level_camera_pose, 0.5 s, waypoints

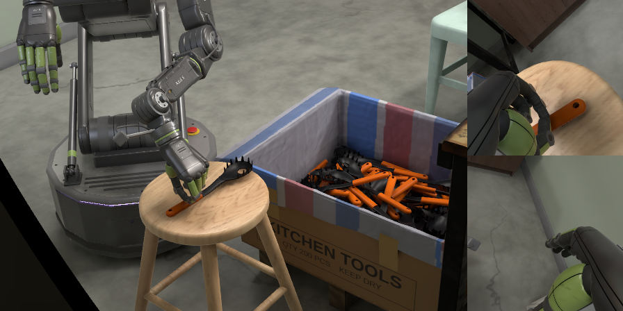R -404 610 1332, -1 100 0, 8 0 -100, 96, tips 15 -12 123, 21 106 124, 4 106 125, -13 107 122, -28 104 102. L -166 917 1295, 0 100 0, -70 0 71, 0, tips 17 -41 106, 20 -50 107, 7 -45 63, -10 -43 56, -22 -42 51. Camera 1379, -4 53 85, 100 7 0
R399653583499600500508500400096t500500500i500500500m500500500r500500500l500500500 L459729574500600500430500571000t500500500i500500500m500500500r500500500l500500500

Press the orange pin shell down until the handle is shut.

Lt504482486i504516486m500499499r500499499l500499499
